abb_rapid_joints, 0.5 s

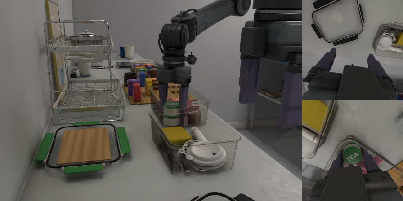R joints 15 -3 -31 64 -23 -77 9, 434 -22 64, 0 0 -100, 69 -72 0, 59. L joints 3 3 20 98 8 -102 -29, 419 409 197, 0 0 -100, 0 -100 0, 94. Torso joints 757. Base. Camera 674 758 324, -20 -93 -29, -98 21 0
T_ROB_R: MoveAbsJ [14.7,-3.0,-30.6,63.7,-22.6,-77.2,8.6], vmax, fine, tool0;
T_ROB_R: g_MoveTo 59.4;
T_ROB_L: MoveAbsJ [2.8,2.9,20.3,97.9,8.5,-101.7,-28.8], vmax, fine, tool0;
T_ROB_L: g_MoveTo 94.0;
Set_torso [757.1];
Set_base [0.0,0.0,0.0];

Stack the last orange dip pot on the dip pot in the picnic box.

T_ROB_R: MoveAbsJ [11.0,-2.8,-25.5,74.2,-26.3,-85.1,7.8], vmax, fine, tool0;
T_ROB_R: g_MoveTo 72.5;
T_ROB_L: MoveAbsJ [2.7,2.8,20.3,98.0,8.5,-101.7,-28.8], vmax, fine, tool0;
